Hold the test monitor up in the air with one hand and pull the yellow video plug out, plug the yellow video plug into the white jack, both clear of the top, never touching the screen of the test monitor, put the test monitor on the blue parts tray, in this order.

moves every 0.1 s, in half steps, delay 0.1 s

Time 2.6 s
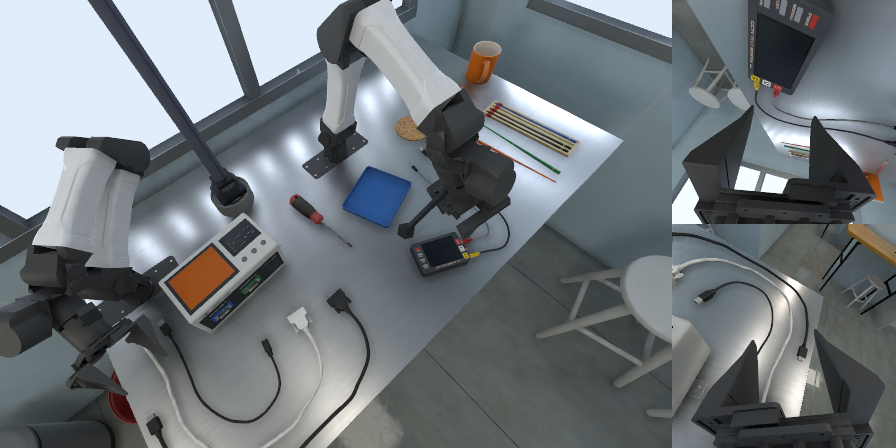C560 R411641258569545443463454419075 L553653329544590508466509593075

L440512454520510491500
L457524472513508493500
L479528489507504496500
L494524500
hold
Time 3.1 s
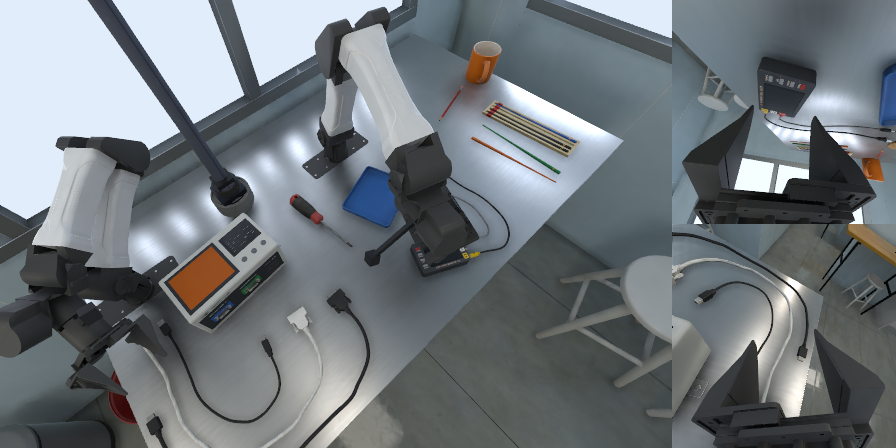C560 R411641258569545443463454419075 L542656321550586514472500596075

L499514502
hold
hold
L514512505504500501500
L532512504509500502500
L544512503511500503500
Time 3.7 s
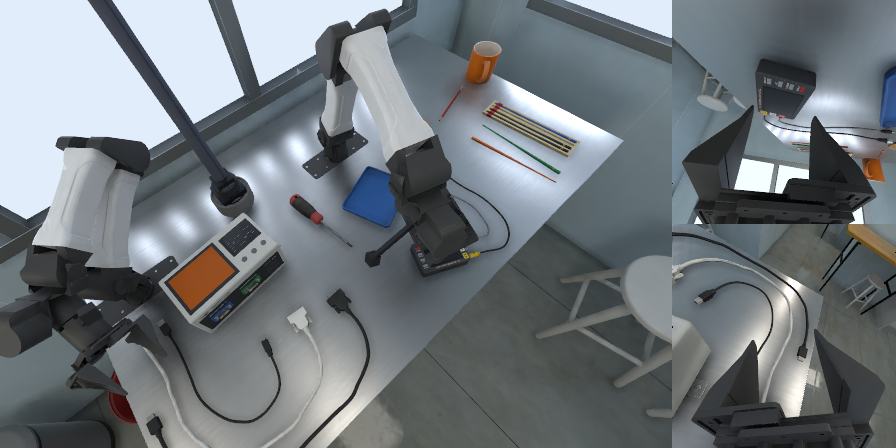C560 R411641258569545443463454419075 L543657322549586515473499596075

L550510503511500503500
L538506504
L521504503
hold
hold
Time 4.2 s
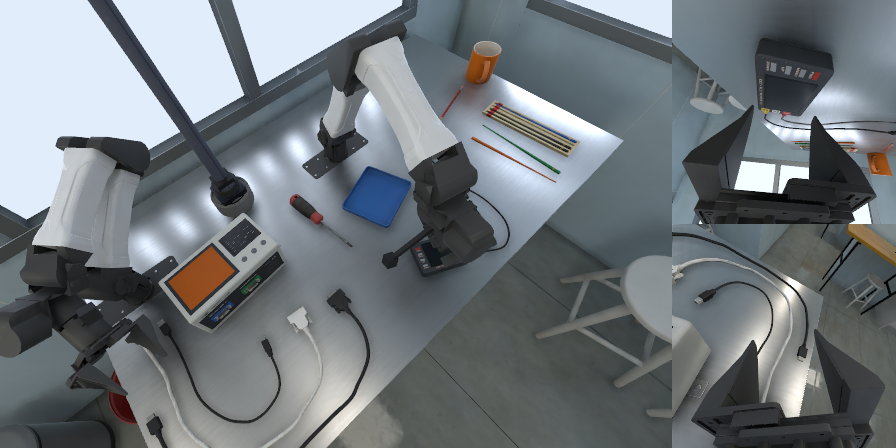C560 R411641258569545443463454419075 L550658322547586520473493596075

L501510502500500500500
L497520505496500501500
L496534507499500502500
L495536505
L502520491498500501500
L504512482496500499500
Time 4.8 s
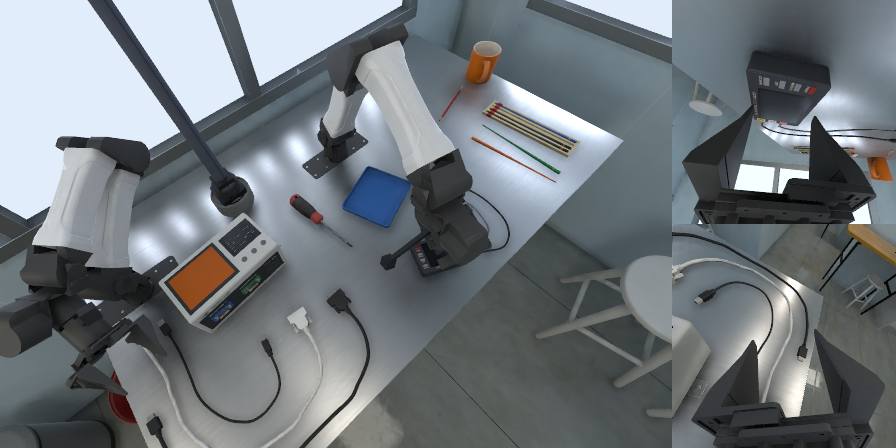C560 R411641258569545443463454419075 L549663323547586519473493596075

L504512482
L502510483
L500510484
hold
hold
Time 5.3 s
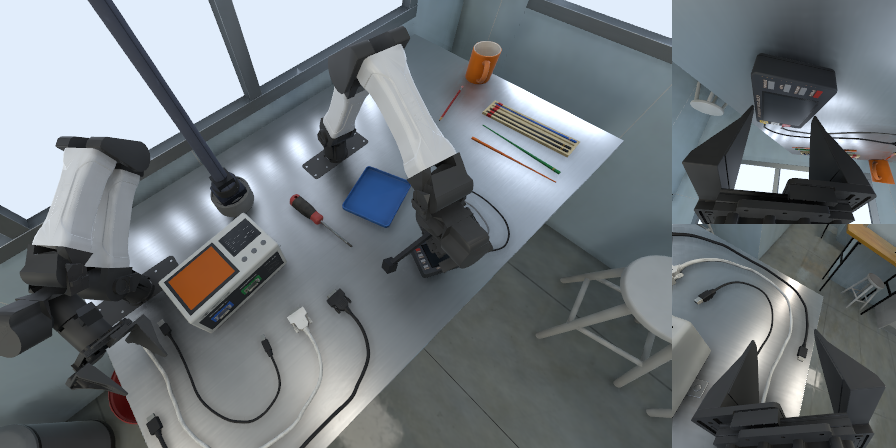C560 R411641258569545443463454419075 L550664321547586518473494596075

hold
hold
hold
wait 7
L498510494502500501500
L494514502507500502500
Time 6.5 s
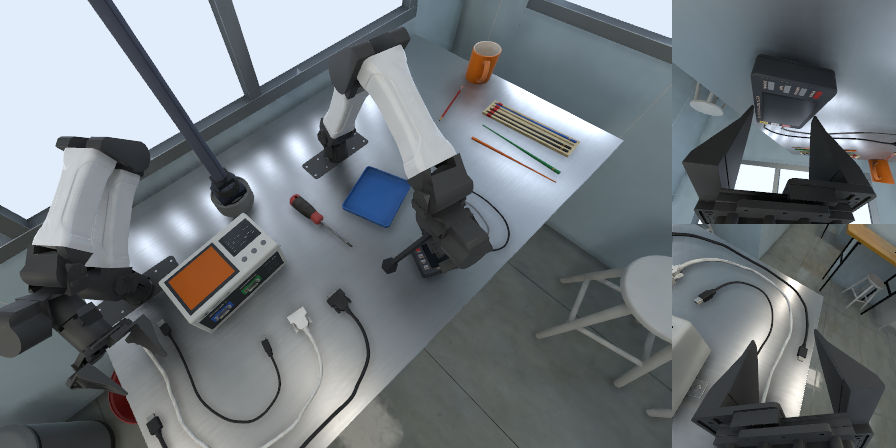C560 R411641258569545443463454419075 L550664321547586518473494596075

L486524510508500506500
L478532518510500506500
L477536516512502497500
L479536516513502486500
L483538513514502482500
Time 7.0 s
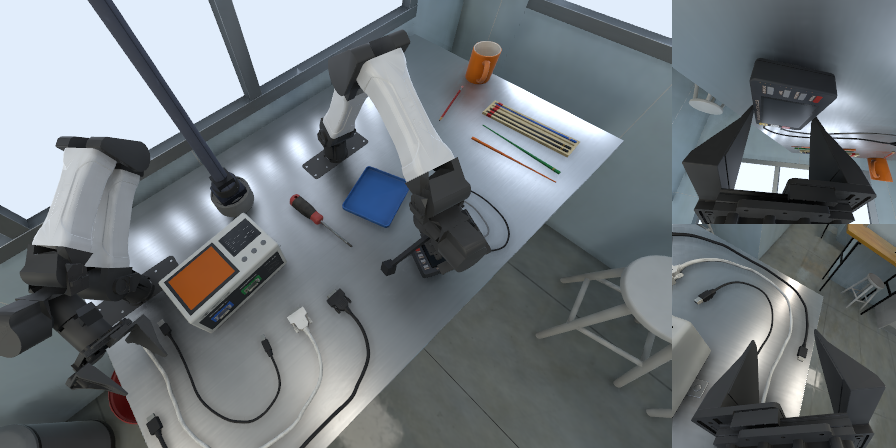C560 R411641258569545443463454419075 L549665321550584520473493596075

L487538512514502482500
L488534511512502491500
hold
hold
R507488502498494501500 L490528509506500507460
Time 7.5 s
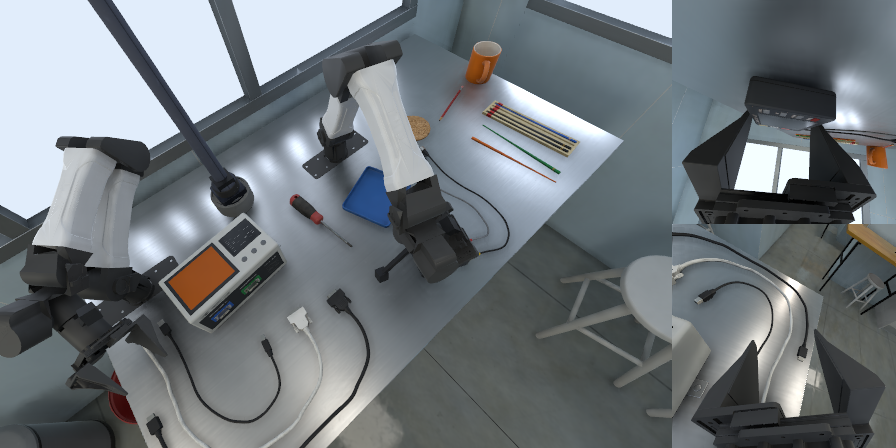C560 R411641258569545443463454419075 L549667321563574523473493596075

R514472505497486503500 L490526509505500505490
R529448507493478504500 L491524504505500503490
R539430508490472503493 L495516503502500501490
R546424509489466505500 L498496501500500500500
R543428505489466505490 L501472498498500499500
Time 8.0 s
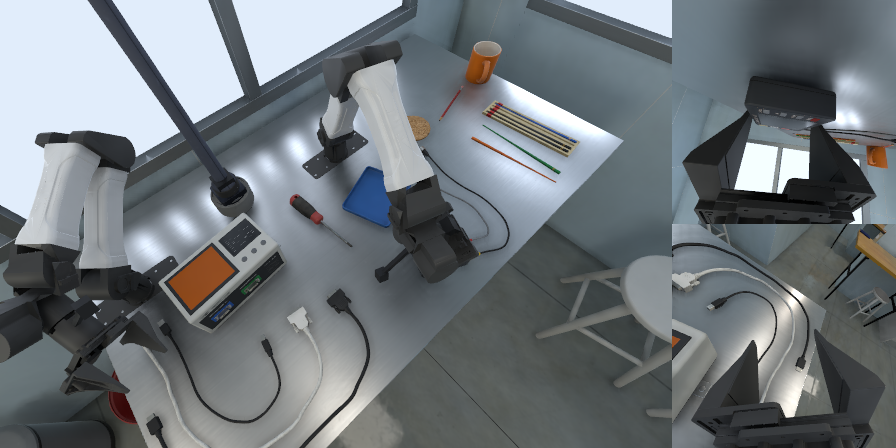C560 R415633260575544451475451417075 L549667321563574523473493596075

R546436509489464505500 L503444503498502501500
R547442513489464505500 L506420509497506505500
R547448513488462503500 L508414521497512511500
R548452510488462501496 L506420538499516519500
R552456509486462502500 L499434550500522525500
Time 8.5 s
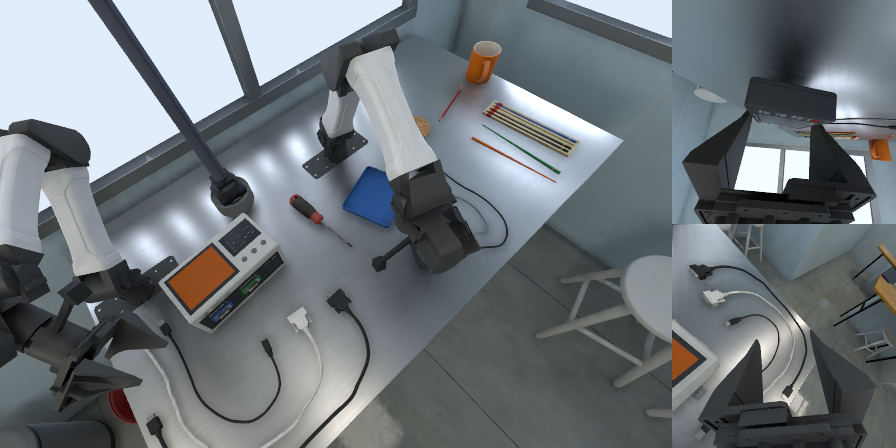C560 R426619261584545470501443418065 L548660325558578523478488597075

R557458512486464502497 L491446552499524527500
R560460515488462501500 L487456553499528527500
R562464517487462499500 L484462556499530527500
R565468518487462499500 L482464557494532524500
R566470524487464499495 L482464557492532523500
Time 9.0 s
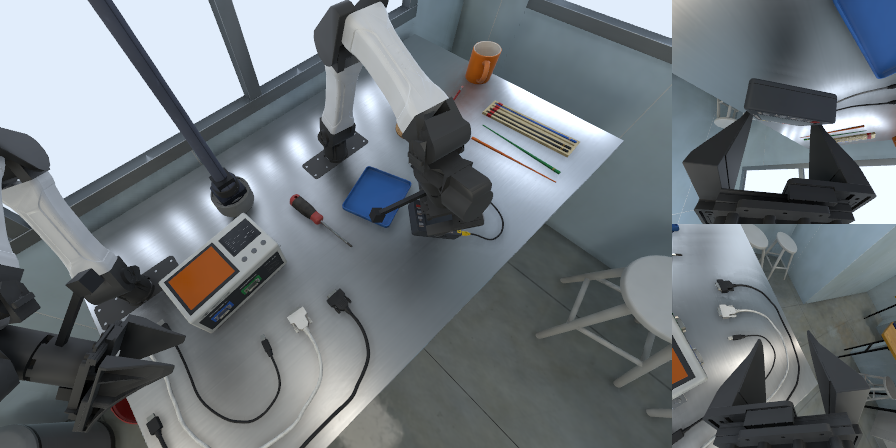C560 R440611264589544492525436428058 L546650336541590513502485599075

R567470528487464499500 L480466551489534520500
R568474532487464497500 L479466547488536518500
R571484533489464497500 L475466546486538516500
R574492536489462497495 L474466544483538515500
R573492541489462497500 L475468540482536511500
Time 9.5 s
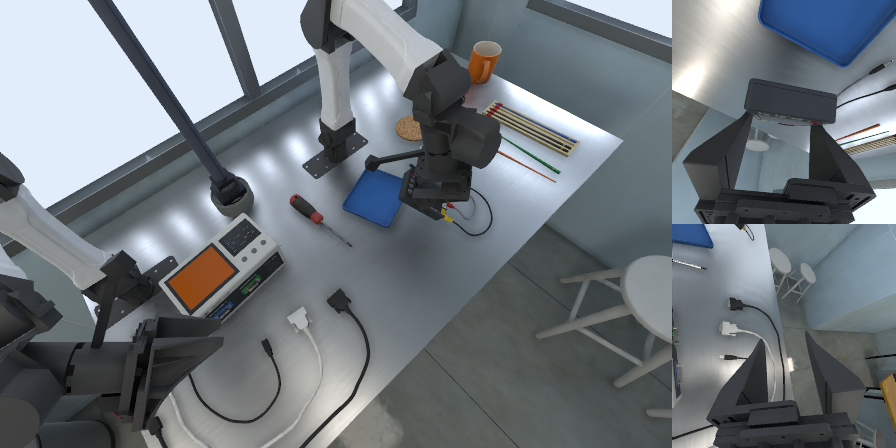C560 R456605270589544513543429444053 L540644348524597497533495594075

R572490545488462495500 L475472538479536508500
R571496550488464495500 L476474533479538506500
R574502555488464495496 L474476534478538504500
R572504562490462494500 L474478527475538500500
R569504567490464494497 L476480525474536496500
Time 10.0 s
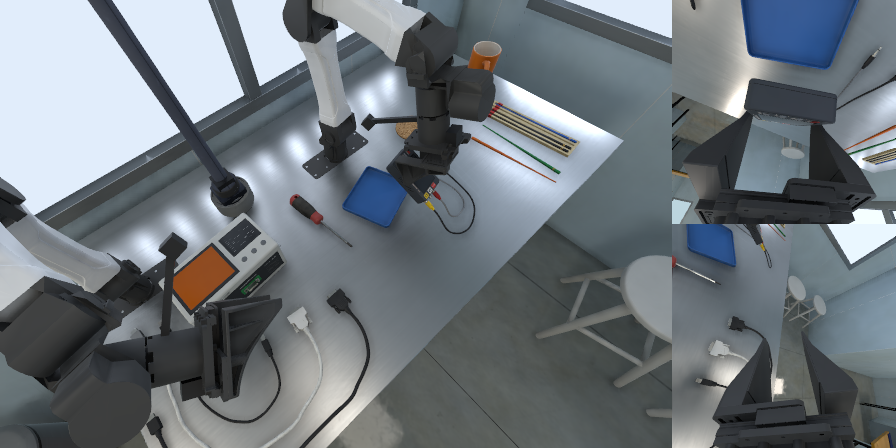C560 R473605281583544535555424466044 L534639357512596477560512579075

R567508573490464494500 L476480521474536495500
R565512580490464494500 L475480515473534493500
R564520587492464494500 L476480510473534491500
R560524588492464494495 L477480508472534489500
R555526591492464494500 L477480506471534485500
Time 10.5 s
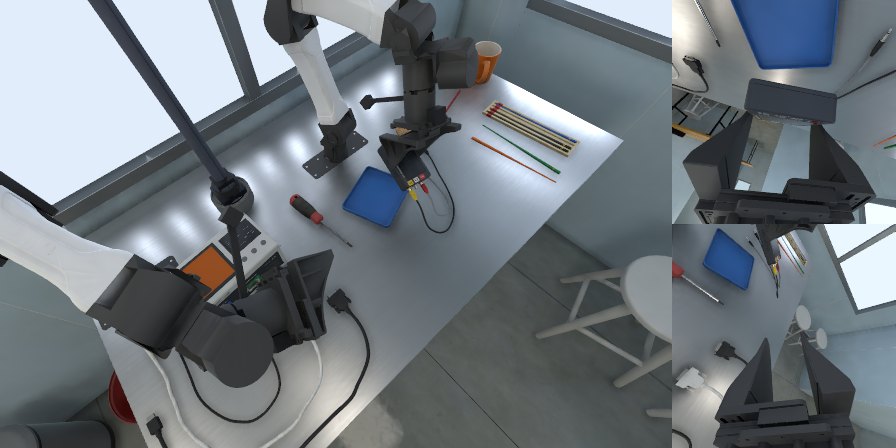C560 R489608298572544554558419489041 L529636362506589456580522555075

R552526594492464492500 L478480504471534483500
R542528598494466493500 L480478501472532480500
R539532599494468493500 L481478499472530479500
R535536592495472495500 L481480497471530477500
R534536582495478497497 L482480494471530475500
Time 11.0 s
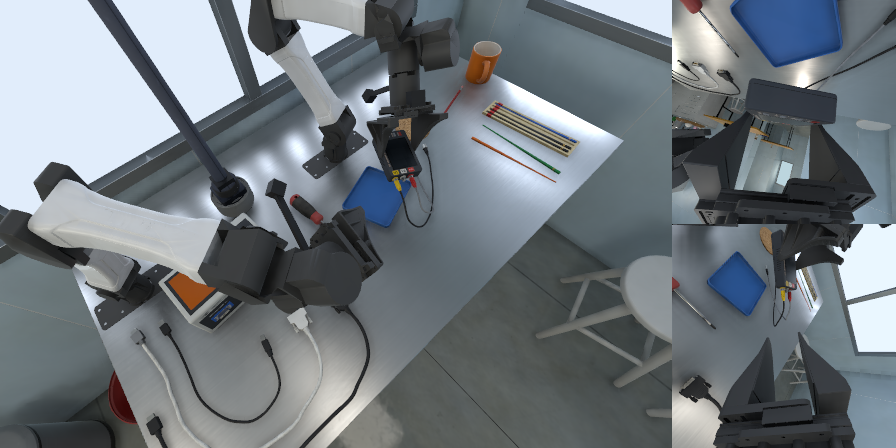C560 R501614320558544568553416510036 L525633364504578438594517529075

R532532568498488499497 L483478492471528475500
R529528554498494501500 L485478490473524474500
R525522539 L487480491476518479500
R521518524 L490482492482514486500
R514512513 L492486492488510493500
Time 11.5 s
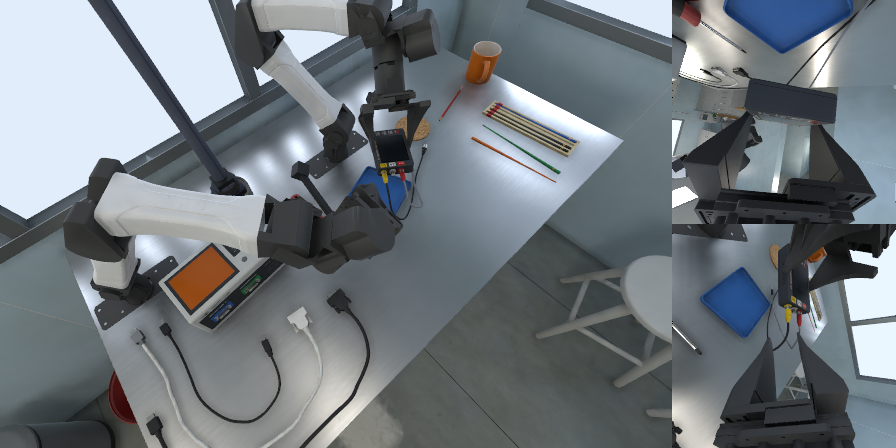C560 R508621335551545573551416517033 L522630364505565424600502508075

hold
hold
hold
hold
hold
